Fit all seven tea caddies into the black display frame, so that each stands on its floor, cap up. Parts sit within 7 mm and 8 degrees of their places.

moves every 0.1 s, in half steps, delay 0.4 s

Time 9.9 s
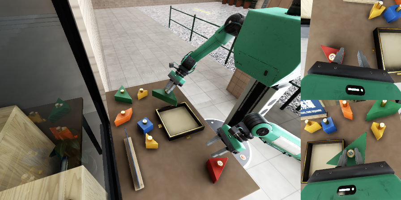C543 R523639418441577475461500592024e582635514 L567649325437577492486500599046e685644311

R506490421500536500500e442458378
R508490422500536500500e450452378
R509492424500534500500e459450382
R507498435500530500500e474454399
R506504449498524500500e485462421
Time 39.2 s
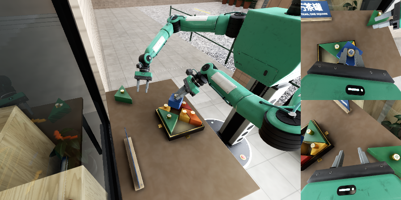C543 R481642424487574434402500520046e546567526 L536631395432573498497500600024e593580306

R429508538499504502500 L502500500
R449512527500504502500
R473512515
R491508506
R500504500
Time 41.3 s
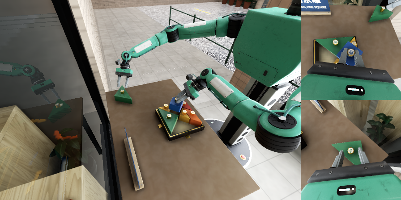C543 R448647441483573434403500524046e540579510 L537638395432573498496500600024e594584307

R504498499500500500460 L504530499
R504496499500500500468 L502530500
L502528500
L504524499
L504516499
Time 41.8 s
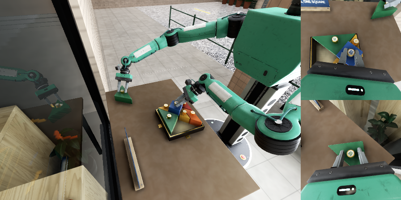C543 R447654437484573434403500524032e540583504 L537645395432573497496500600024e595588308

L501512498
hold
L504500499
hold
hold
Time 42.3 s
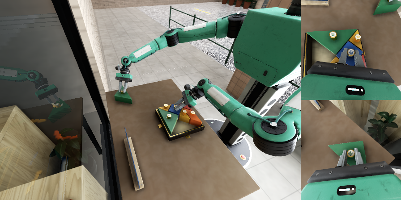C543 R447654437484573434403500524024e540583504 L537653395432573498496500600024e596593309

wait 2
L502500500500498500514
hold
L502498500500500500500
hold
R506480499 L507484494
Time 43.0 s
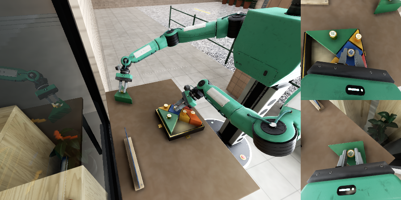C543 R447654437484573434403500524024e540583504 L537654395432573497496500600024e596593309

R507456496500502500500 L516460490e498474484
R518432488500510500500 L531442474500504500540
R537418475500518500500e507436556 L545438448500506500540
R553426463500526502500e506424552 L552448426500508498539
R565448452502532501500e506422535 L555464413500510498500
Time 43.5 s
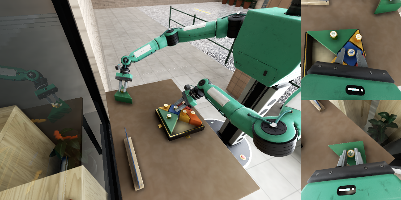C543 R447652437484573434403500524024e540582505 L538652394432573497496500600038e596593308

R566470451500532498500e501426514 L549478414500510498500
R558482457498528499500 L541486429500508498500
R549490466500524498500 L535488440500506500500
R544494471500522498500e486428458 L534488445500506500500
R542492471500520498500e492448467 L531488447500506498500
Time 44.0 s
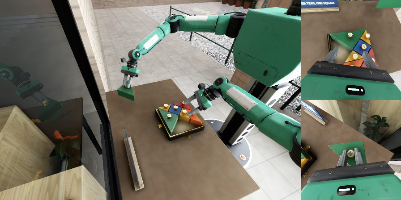C543 R459635428469574440411499545024e542564519 L551639377433574502503500600080e606581290

R543492473500520500500e497488486 L530488452500506498500e556472460
R539494474500520500500e499528506 L528488454500506500500e558472466
R542494471500522500500e498546509 L531488447500506500500e571472462
R555490462500528500500 L541484429500508498500e602468455
R566486451500534500500 L553482413500510498500e627460455
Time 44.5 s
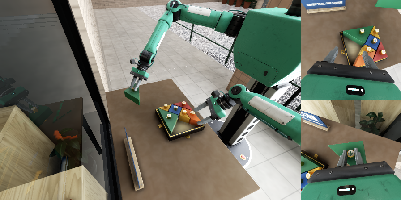C543 R472633419457574447422500563024e540544514 L560635361434575506510500600080e625575274

R574484447499536502500 L558480406500510498500e641458462
R574486449499536502500 L556480406500510498500e642460476
R570488450500538500500 L554478407500510498500
R570490450500538500500e475508411 L551480412500510498500e582484497
R573490452500536500500e479500404 L543484424498508499500e616488511
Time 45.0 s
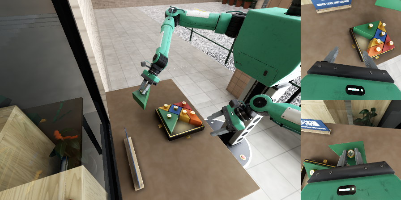C543 R486632408445574461442500581024e539553514 L571631342435575511517500598080e651566262

R571488454500536500500e482504399 L535484440500508500500
R575488453500536500500e487510396 L526490461500506500500
R575490453500536500500e494514390 L514494482
R571490454500536500500 L507498494
R572490456500538500500 L502498500
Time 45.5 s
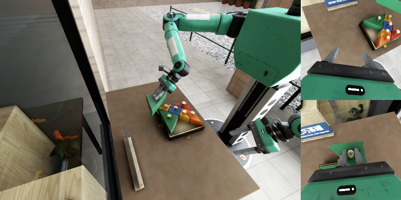C543 R506629394434573482474500596024e533556494 L584627319438576517526500597080e689558260

R576490455500538500500
R577492453500536500500e523498381
R577500453500534502500e530466378
R570510457499532502500e536464384
R556530466498526500500e539478406
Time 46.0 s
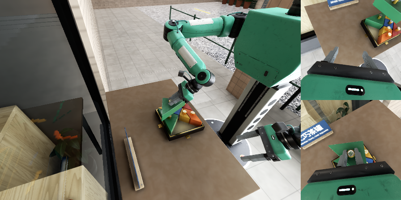C543 R527627381433574507510500600024e533561465 L587626314438576518528500596080e699558262

R537542481500518500500e529502433
R517532492500510500500
R506518501
R503508503
hold
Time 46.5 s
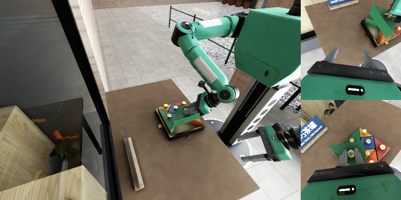C543 R545632369437573526538500593024e541556434 L587626314438576518528500596080e699558262

R500498502
hold
hold
hold
hold
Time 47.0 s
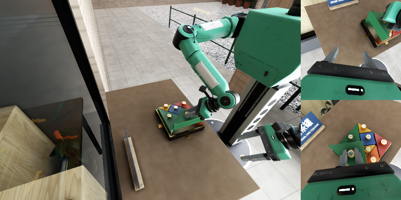C543 R546636368438573528541500591024e543559430 L587626315438576518528500596080e699558262

hold
R501498504 L501498504
R499498506 L499498504
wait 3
R502516501
R502534500498500500500
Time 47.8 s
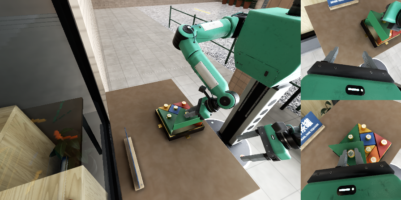C543 R546636368438573528540500591024e543559431 L587626315438576518528500596080e698558262

R500538502
R502532501
R502532501
R502530501
R502526501
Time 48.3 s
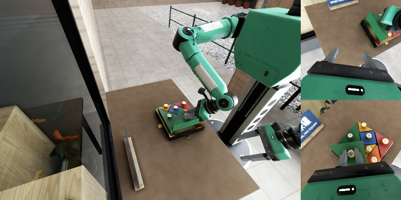C543 R546640368438573527541500591024e543561430 L586626315438576518528500596080e698558262

R502522501
R501516504
R503512503
hold
hold
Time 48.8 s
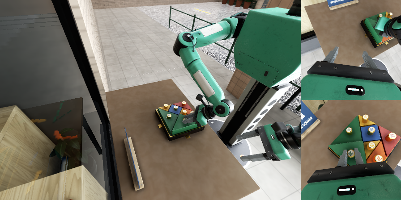C543 R546649368438574527541501591024e545567429 L586626315438576518528500596080e698558262

R500498502
hold
R500500502500500500514
hold
hold
R501498504
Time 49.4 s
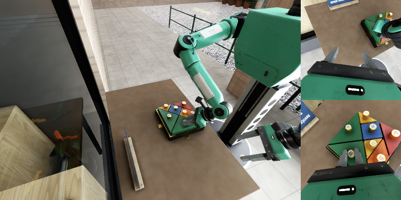C543 R546653368438573527541501591024e545569428 L586626315438576518528500596080e698558262

R503494503
R506474501
R514450497500500500540
R530432497500500500540
R544424496500500500534
R557426497e509458479
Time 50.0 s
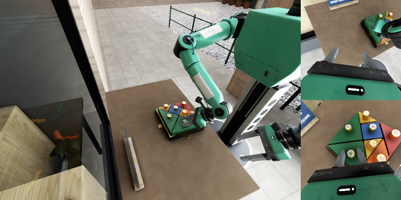C543 R546653368438573527541501591038e545569429 L586626315438576518528500596080e698558262

R564432499e517438469 Le496498499
R562442500e519442469
R550454502e520450473
R533468502e516462480
R519482502e511474487 L501496504
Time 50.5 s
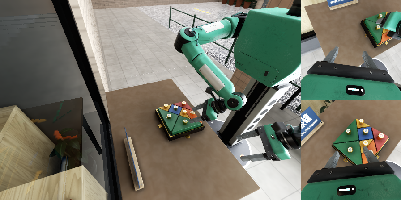C543 R555635367438574527540501592080e545560426 L586626315438576518528500596080e698558262

R511490504e510484489
hold
hold
hold
hold
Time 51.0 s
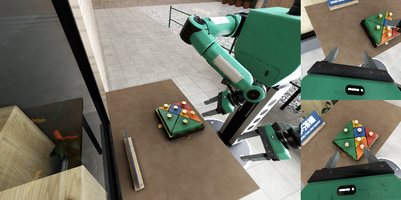C543 R567624366438574527540500592080e550547420 L586626315438576518528500596080e698558262

hold
hold
hold
hold
hold
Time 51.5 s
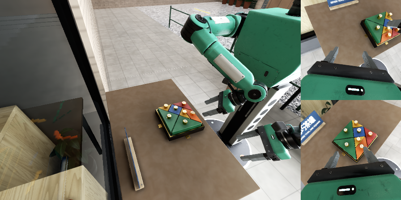C543 R567624367438574527540500591080e550546420 L586626315438576518528500596080e698559262

hold
hold
hold
hold
hold
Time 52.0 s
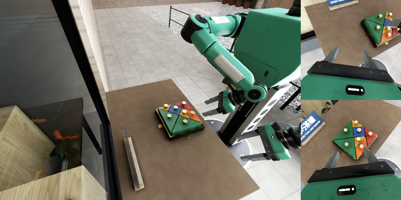C543 R567624367438574527540500591080e550546420 L586626315438576518528500596080e698559262

done
